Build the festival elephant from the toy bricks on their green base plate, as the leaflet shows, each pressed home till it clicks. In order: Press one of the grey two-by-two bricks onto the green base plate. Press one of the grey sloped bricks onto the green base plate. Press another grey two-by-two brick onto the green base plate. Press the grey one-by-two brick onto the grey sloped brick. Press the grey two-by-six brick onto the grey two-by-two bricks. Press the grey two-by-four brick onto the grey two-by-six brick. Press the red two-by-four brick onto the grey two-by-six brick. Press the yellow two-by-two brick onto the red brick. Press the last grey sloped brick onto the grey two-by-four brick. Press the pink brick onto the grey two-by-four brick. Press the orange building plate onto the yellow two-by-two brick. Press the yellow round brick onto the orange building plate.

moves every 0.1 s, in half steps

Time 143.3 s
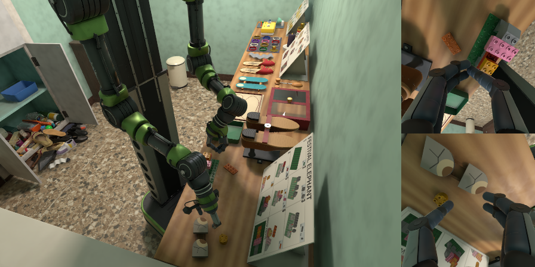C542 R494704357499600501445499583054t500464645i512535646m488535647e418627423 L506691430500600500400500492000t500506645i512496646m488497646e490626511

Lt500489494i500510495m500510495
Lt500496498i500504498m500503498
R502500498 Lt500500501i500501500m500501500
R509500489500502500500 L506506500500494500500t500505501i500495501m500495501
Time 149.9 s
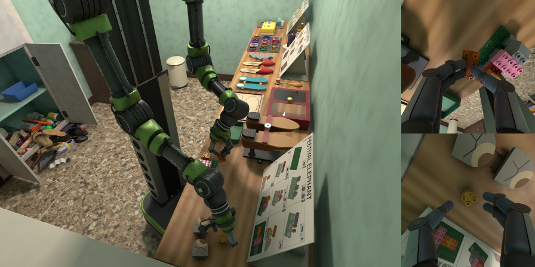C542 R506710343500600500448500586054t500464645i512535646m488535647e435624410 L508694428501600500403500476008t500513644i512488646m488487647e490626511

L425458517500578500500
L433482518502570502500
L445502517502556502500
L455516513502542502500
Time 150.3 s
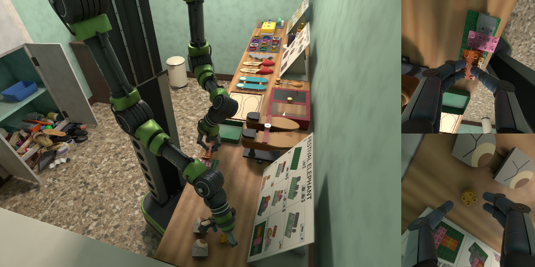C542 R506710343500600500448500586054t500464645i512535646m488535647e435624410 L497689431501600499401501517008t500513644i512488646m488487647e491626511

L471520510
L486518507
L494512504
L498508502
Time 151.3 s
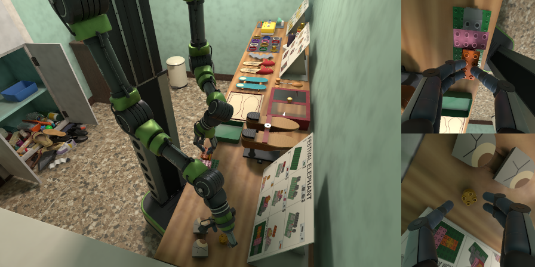C542 R506710343500600500448500586054t500464645i512535646m488535647e435624410 L493693432500600500404500527008t500513644i512488646m488487647e491626511

L500502500495492490500
L498504502
L498506502
L500508502498498498500
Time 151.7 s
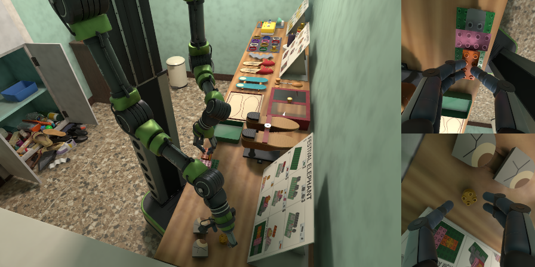C542 R506710343500600500448500586054t500464645i512535646m488535647e435624410 L493693432504600498403505523008t500513644i512488646m488487647e491626513

L500510502
L500514502
L498520502
L500526502
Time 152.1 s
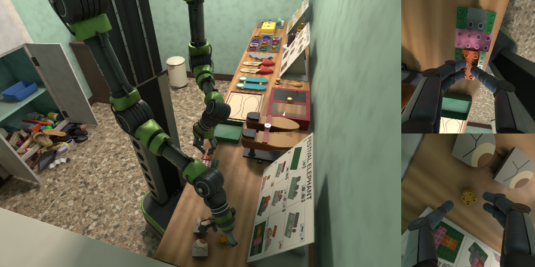C542 R506710343500600500448500586054t500464645i512535646m488535647e435624410 L494695432505600498403505523008t500513644i512488646m488487647e491626513

L500526502
L500526502
hold
L500514502
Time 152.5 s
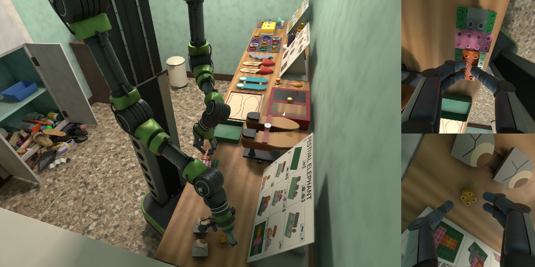C542 R506710343500600500448500586054t500464645i512535646m488535647e435624409 L494695432505600497403505523009t500513644i512488645m488487646e491626513

L500506502
L500502502
hold
L498500502
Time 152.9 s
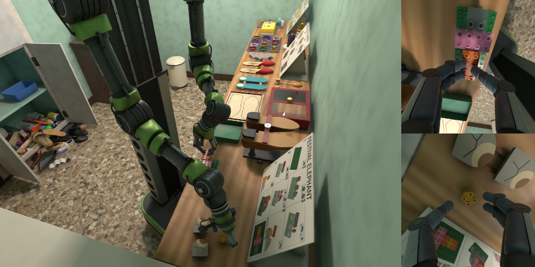C542 R506710343500600500448500586054t500464645i512535646m488535647e435624410 L494695432505600498403505523009t500513644i512488646m488488646e491626513

hold
hold
hold
R498512502500502500500t500505500i500496500m500495500 Lt500488495i500509497m500510496
R498526504 L500500502t500494498i500504499m500505498
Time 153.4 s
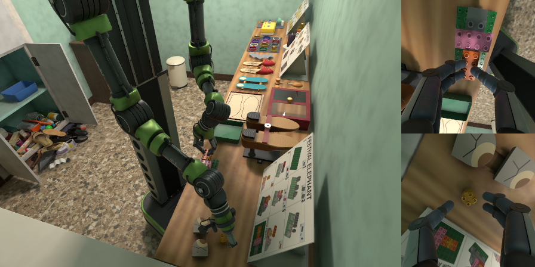C542 R506711343500600500449500586050t500466645i512533646m488533647e435624410 L494695432505600498403505523009t500513644i512488646m488487646e491626513

R498532504t500505500i500496500m500495500 L500498502t500502500i500498500m500498500
R498530504t500505500i500496500m500495500 L500494502t500504501i500496501m500496500
R500518504t500505500i500496500m500495500 L500482502t500505501i500495501m500495500
Rt500505500i500496500m500495500 L504470506m500497501
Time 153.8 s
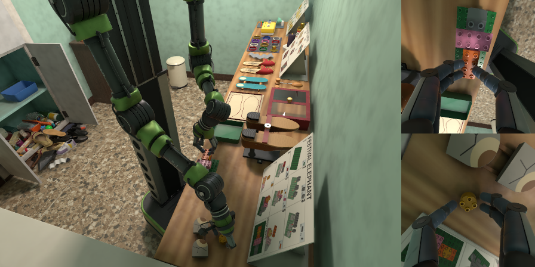C542 R506716343500600500449500586040t500471645i512529646m488528647e436624408 L494694432505600498403505523014t500516645i512485646m488485646e491626513

R500502502t500505500i500496500m500495500 L516468525i500498500m500499500
Rt500505500i500496500m500495500 L531474548500496500500
Rt500505500i500496500m500495500 L544490567498486502500
Rt500505500i500496500m500495500 L553504580498474502500
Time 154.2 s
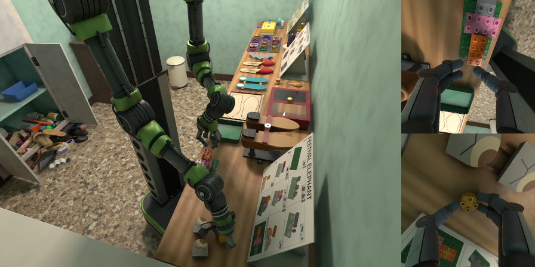C542 R506716343500600500449500586029t500477645i512525646m488523647e437624408 L498690438504600497402505521018t500518645i512483646m488484646e489625518

Rt500505500i500496500m500495500 L559516584498464504500
R498496502t500500501i500496500m500499500 L561520584500458502500
R498484506500502500500t500501500i500501501 L565526586502456502500
R495470516t500513495i500493498m500490497 L567530588504456500500
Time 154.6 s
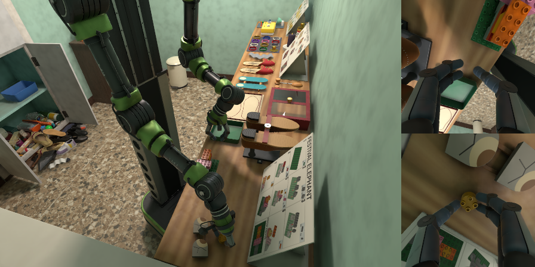C542 R506715344500600500449500586026t500478646i512523647m488521647e436624409 L510694453502600498400502496018t500518645i512483646m488484646e480623526

R492458538502506500500t500524488i500484494m500482493 L561530582506458502500
R490452561504510502500t500531483i500476490m500474489 L547526573504462502500
R486448587504512502500t500528485 L534522560504468502500
R485444607504508502500i500475490 L523516548502474502500
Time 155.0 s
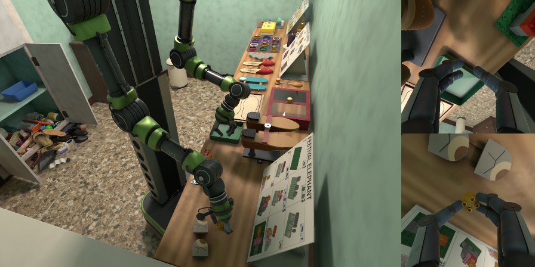C542 R505707354499600501454499589021t500483644i512522646m488521647e430625415 L517698465500600500403500475018t500518645i512483646m488484646e471622524

R482444621502500502500t500526487 L514510529
R482444629502492502500m500474489 L507504514500490500500
R482448633502484502500
R481450635502480502500
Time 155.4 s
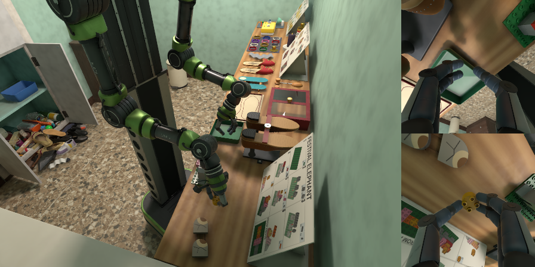C542 R502698375498600501450498586021t500483644i512522646m488521647e418627423 L519699467500600500405500469018t500518645i512483646m488484646e469622523

R481452637502476500500
R481456639502476500500
R479462639504476500500
R479466641504478502500
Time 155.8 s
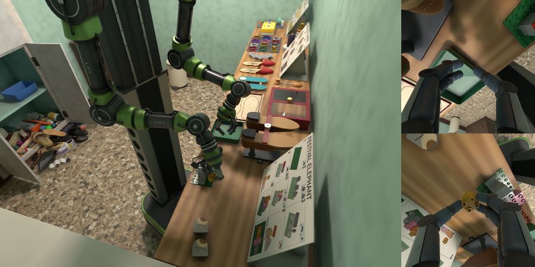C542 R499692394498600501440498580021t500483644i512522646m488521647e406626426 L519699467500600500405500469018t500518645i512483646m488484646e469622523

R477474641504480502500
R477480639504482502500
R478488631504486500500
R478498619504490500500
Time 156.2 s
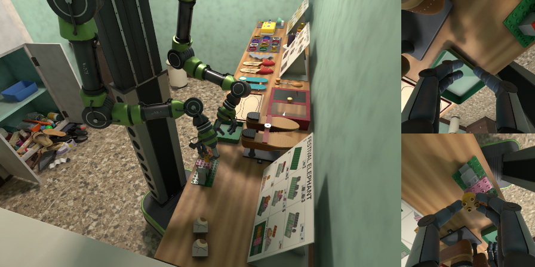C542 R495688419497600502432497573021t500483644i512522646m488521647e400625422 L519699467500600500405500469018t500518645i512483646m488484646e469622523

R484508597504492500500
R489516575
R495518548
R498518524t500523489i500477490m500475489
